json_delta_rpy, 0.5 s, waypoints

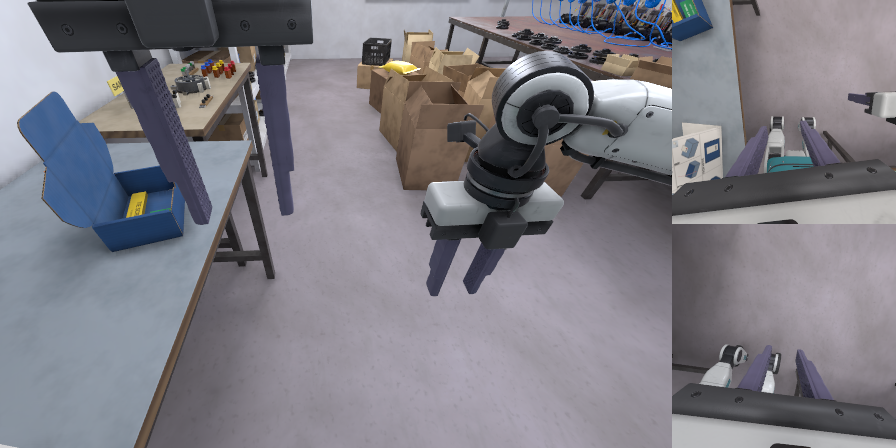R 399 -170 952, 1 -1 -100, 6 -100 1, 45. L 348 79 1142, 0 0 -100, 17 -99 0, 60. Base. Head 0 42. Camera 153 0 1291, 74 0 -67, 0 -100 0

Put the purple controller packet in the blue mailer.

{"right": {"position": {"x": -0.3, "y": -0.4, "z": 0.2}, "rotation": {"roll": 0.7, "pitch": 0.6, "yaw": 0.3}}, "left": {"position": {"x": 0.1, "y": 0.1, "z": -0.1}}, "base": {"forward": 1.9, "left": 0.0, "turn_left": 6.1}}
